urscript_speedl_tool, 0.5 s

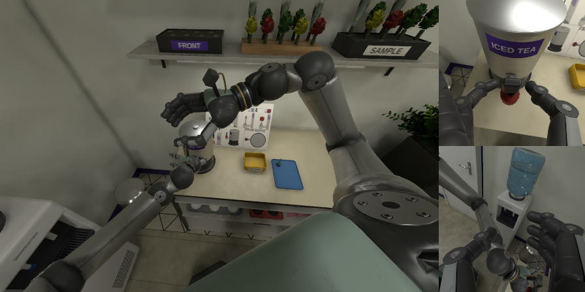R -98 234 271, -90 35 -26, -37 -30 88, 46, tips 0 -33 145, 23 31 146, 0 31 146, -23 31 146. L -119 568 448, 0 61 79, 100 -1 1, 40, tips 0 30 145, 23 -101 130, 0 -27 147, -23 -101 130. Base. Head -25 47. Camera 783, 0 73 68, 100 0 0

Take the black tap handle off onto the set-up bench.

speedl(in_tool([0.000, 0.000, 0.000, 0.00, 0.00, 0.00]), a=5) # right
rq_move(161) # right
set_thumb([0.000, 0.000, 0.000]) # right
set_index([0.000, 0.000, 0.000]) # right
set_middle([0.000, 0.000, 0.000]) # right
set_ring([0.000, 0.000, 0.000]) # right
speedl(in_tool([0.000, 0.000, 0.000, 0.00, 0.00, 0.00]), a=5) # left
rq_move(226) # left
set_thumb([0.000, -0.025, -0.004]) # left
set_index([0.000, 0.004, 0.001]) # left
set_middle([0.000, 0.035, -0.009]) # left
set_ring([0.000, 0.004, 0.000]) # left
set_base([0.000, 0.000, 0.000])
set_head([0.00, 0.00])
